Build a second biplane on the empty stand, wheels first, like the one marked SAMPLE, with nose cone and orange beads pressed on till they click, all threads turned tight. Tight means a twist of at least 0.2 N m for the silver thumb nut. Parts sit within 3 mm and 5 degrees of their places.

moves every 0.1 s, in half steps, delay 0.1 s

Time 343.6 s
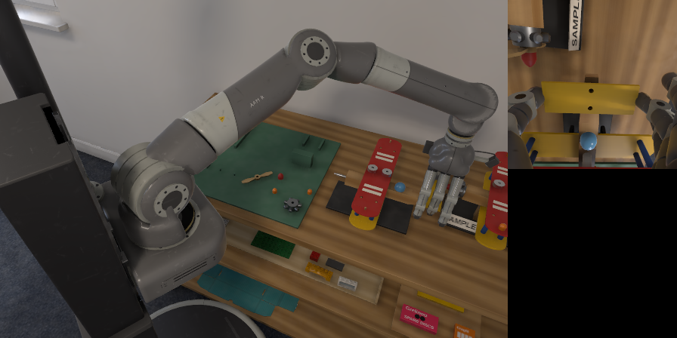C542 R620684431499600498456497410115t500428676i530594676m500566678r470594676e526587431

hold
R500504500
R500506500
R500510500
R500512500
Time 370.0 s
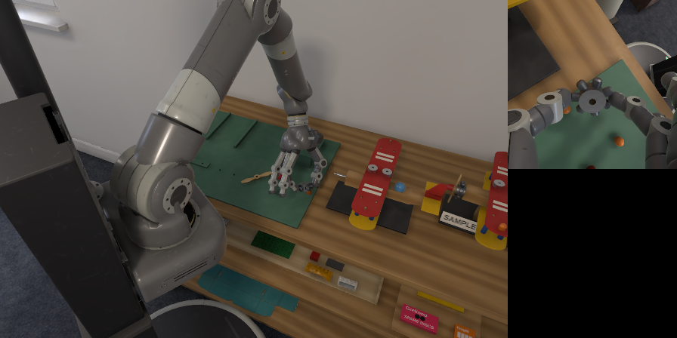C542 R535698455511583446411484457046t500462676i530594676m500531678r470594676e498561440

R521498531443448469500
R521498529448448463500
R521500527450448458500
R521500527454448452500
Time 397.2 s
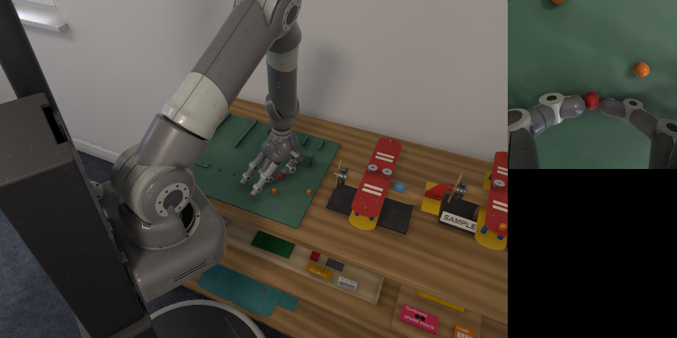C542 R518713479500600500416500445016t500479658i530624657m500518660r470625657e506559431

Rt500504500m500498500
Rt500500498m500498498r500499501
Rt500502497i500496503m500495496r500494505
Ri500493506m500494496r500493506
Rt500503498i500493506r500492506
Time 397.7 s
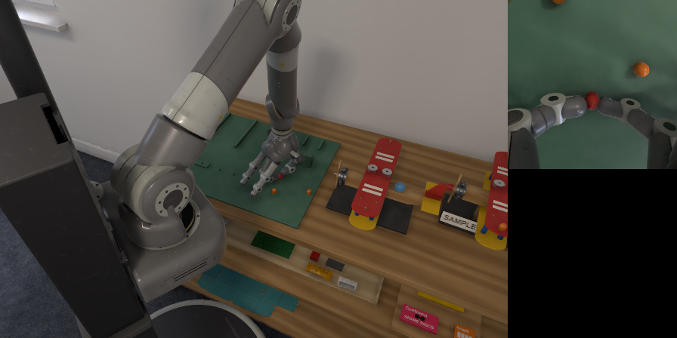C542 R518713479500600500416500445012t500481658i530624657m500516660r470624657e506559431

R500496500i500492506m500494498r500492506
R500486500i500492506r500492506
R500478500i500492506r500492505
R500472498i500492505r500492505
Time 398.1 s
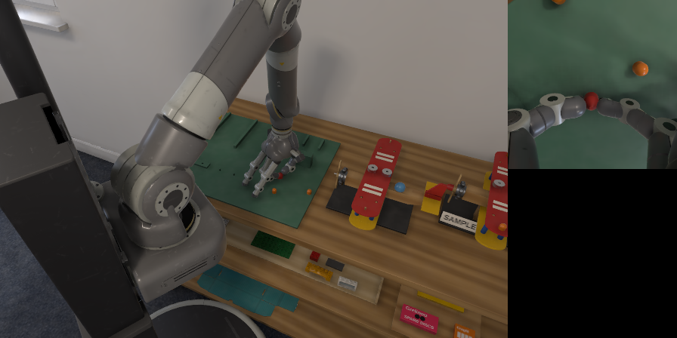C542 R518712479500600500416500445012t500480658i530614666m500515660r470614665e506558430

R500470498i500492505r500492505
R502474500r500492505
R500482500i500493504r500492505
R500490500i500494503r500491504
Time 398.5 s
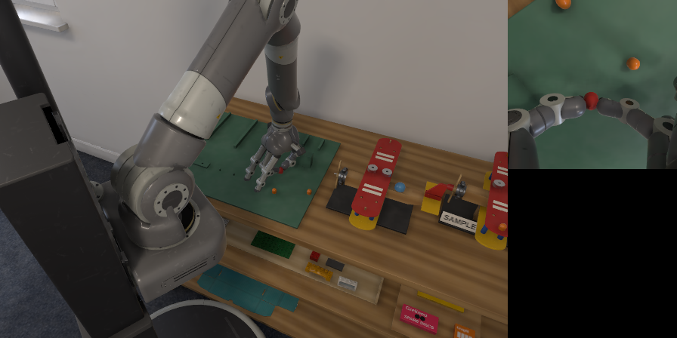C542 R518706479500600500416500445011t500480658i530606671m500515660r470606671e505554427

hold
Ri500496502r500495502
Ri500496502
hold
R506496500492498498500
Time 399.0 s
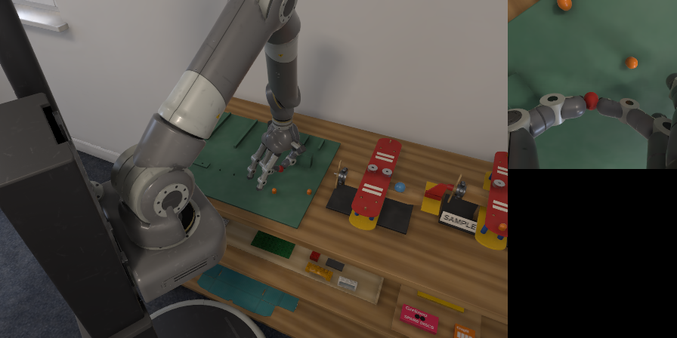C542 R518704479500600500416500445011t500480658i530598675m500515660r470595676e505553426

R514492497482496495500
R522488495471496489500
R530484491461494482500
R537480488451492474500e440534579
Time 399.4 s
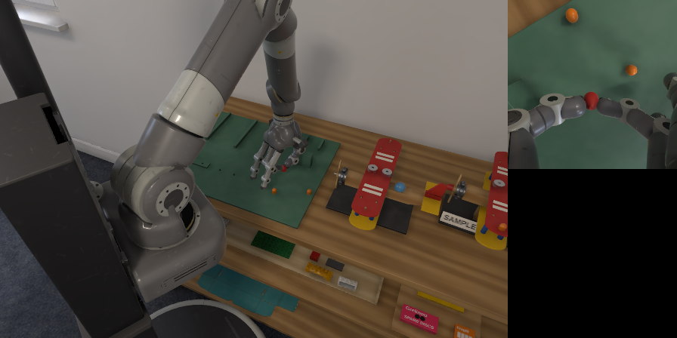C542 R521703478504599487417496444011t500480658i530596676m500515660r470595676e502555431

R541480486446490465500
R541480486446488457500
R541482484452488450500
R541484484459486444500
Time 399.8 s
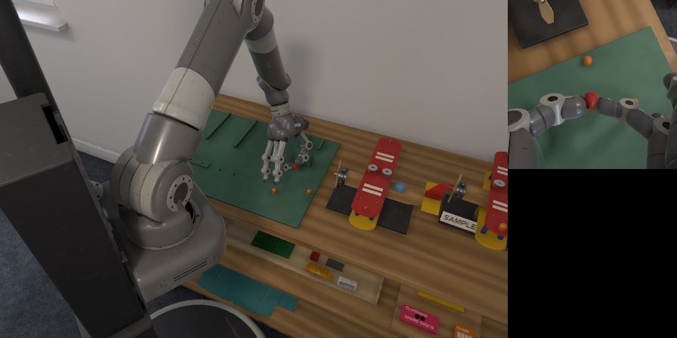C542 R529699475524587457420492440011t500480658i530596676m500515660r470595676e489564448

R539486484465484440500
R537488484471484437500
R537492482477482437500
R535496482485478439500
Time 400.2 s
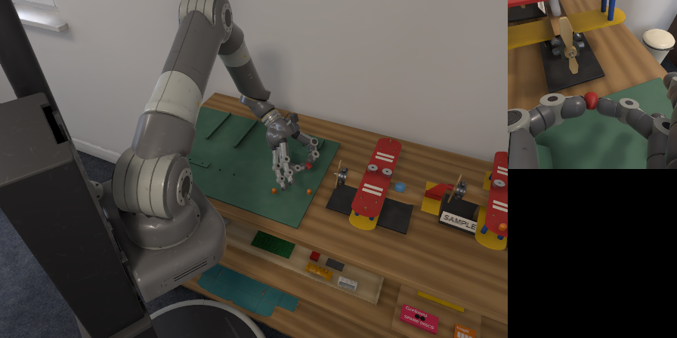C542 R540694470562550440427509432011t500480658i530596676m500515660r470595676e471578462

R533500484491476441500
R529504485497478448500
R523510487498482456500
R517510489499486470500
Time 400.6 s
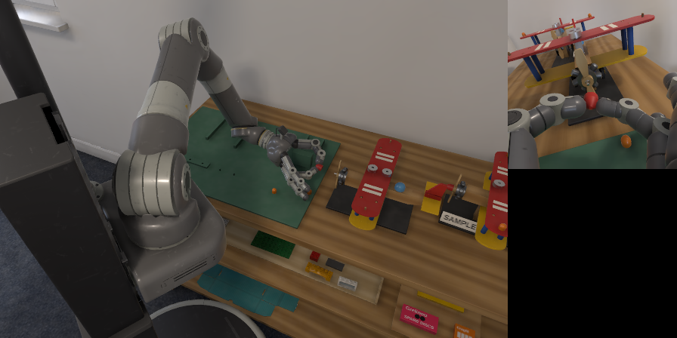C542 R548693467585514449447531421011t500480658i530596676m500514660r470595676e456596470

R510510492501490482500
hold
R502502498500498498500
hold
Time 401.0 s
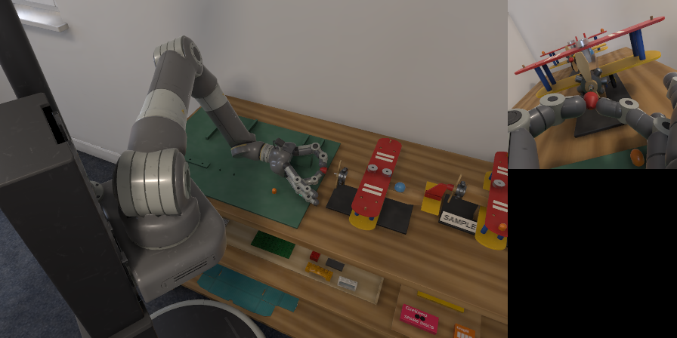C542 R551695465589500455459538417011t500480658i530596676m500514660r470595676e452606472

hold
R504500498
R508500494
R512500493
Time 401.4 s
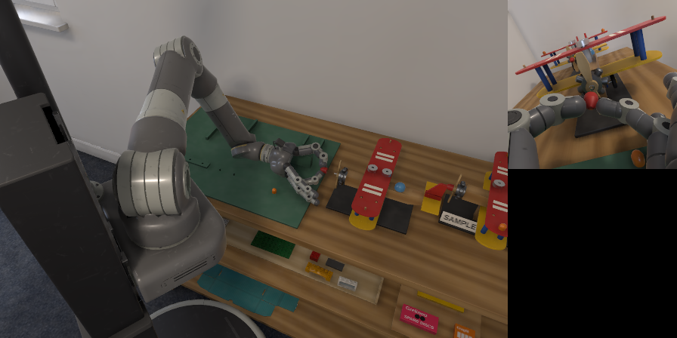C542 R551695465590500456459538417011t500480658i530596676m500515660r470595676e452606472

R514500491
R516500491498502500500
R516500493
R512500495
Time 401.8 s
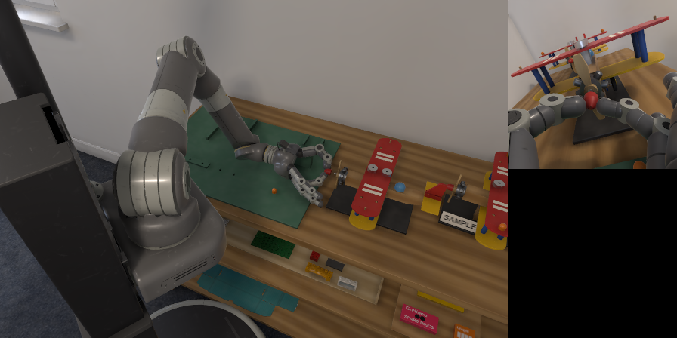C542 R554695463589500455458538417011t500480658i530596676m500515660r470595676e454607472

R508500494
hold
R502500498
hold
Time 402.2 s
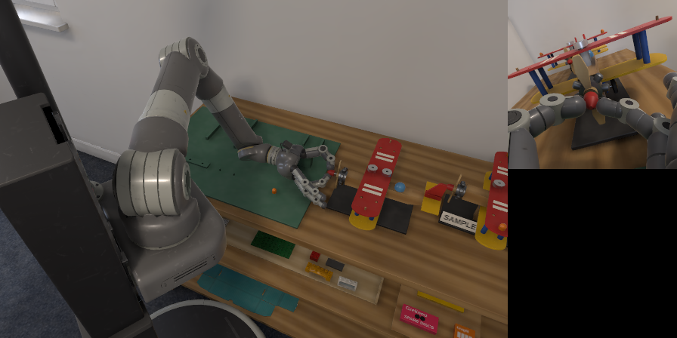C542 R556695462589500455458538417011t500480658i530596676m500515660r470595676e455607472

hold
hold
R502498500t500507497i500503498m500488494r500504498
R504498498t500512495i500504498m500482489r500506498
R506500496t500514493i500502499m500478486r500503499
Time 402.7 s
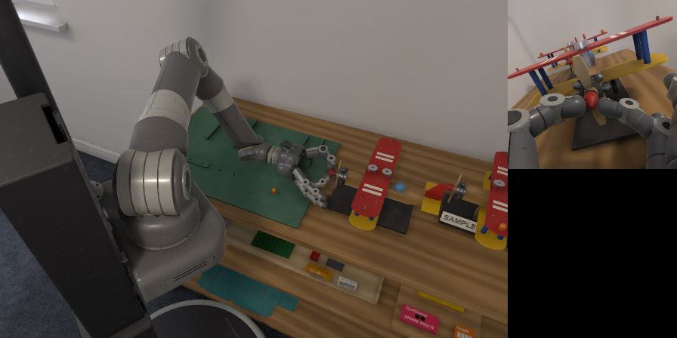C542 R556695462589500455458538417011t500480658i530596676m500515660r470595676e455607472

R508500496t500515492i500499500r500499500
R508500496i500496501m500477486r500497501
R506500496r500497501
R506498496i500498501
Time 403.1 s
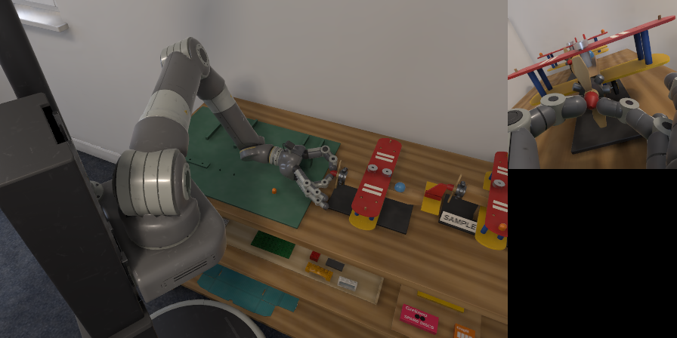C542 R558695462589500455458538417011t500481658i530596675m500515660r470597675e456607472

R506498496
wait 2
R504498498
R502498498
R500498500
R498498500
R496498500
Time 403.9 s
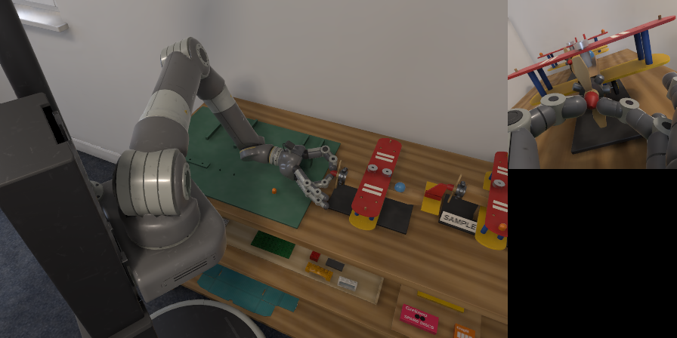C542 R558695462589500455458538417011t500481658i530595676m500515660r470596676e456607472

R496500502
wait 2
Rt500507496m500487493
Rt500500499m500499500
Rt500498500m500501500
Rt500497500m500503500
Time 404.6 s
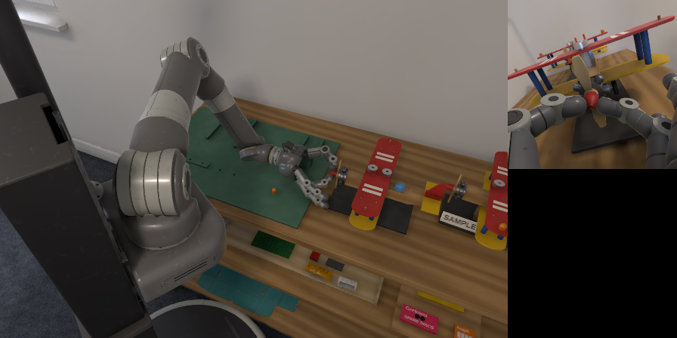C542 R558695462589500455458538417011t500481659i530595676m500515661r470596676e456607472

Rt500496500m500505500
Rt500494500i500508496m500508500r500508496
Rt500496500i500517491m500506500r500516491
Ri500517491m500503499r500517490
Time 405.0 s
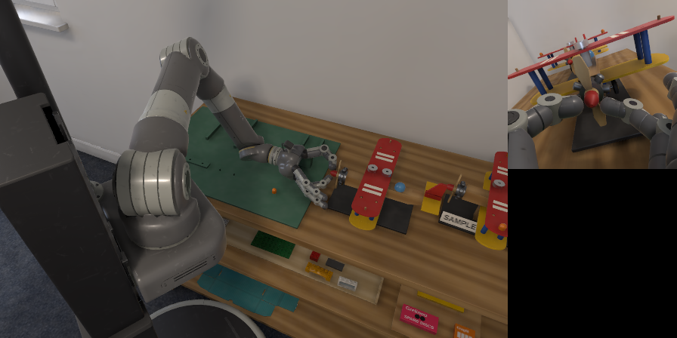C542 R557695462589500455458538417021t500476658i530598675m500521661r470599674e455607472

Ri500516490m500501499r500516490
Ri500514489r500513491
R498498500i500511491r500510492
R494498502i500508493r500508494
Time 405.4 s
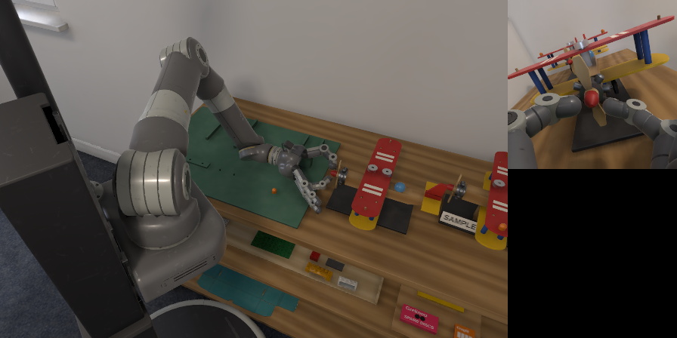C542 R557695462589500455458538417025t500475658i530618662m500523660r470618662e456607472

R488496505502502500500
R482488509504504502500
R475478511510508504500i500501499
R470468509518516509500
